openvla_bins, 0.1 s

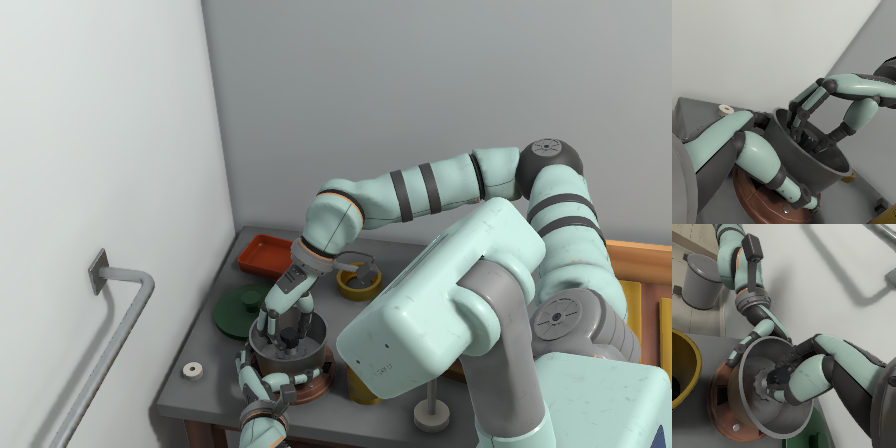R -66 161 1416, 5 79 62, -87 34 -36, 20, tips 13 23 105, 18 55 106, 3 56 105. L -71 191 1423, 57 -39 72, 82 32 -48, 81, tips 13 13 101, 18 -98 99, 3 -96 102. Base. Camera 1072, -5 -78 -62

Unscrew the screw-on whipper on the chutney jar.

129 128 129 127 97 103 16 128 128 128 128 128 128 128 128 128 128 128 128 128 128 128 255 127 128 128 128 128 128 128 128 128 128 128 128
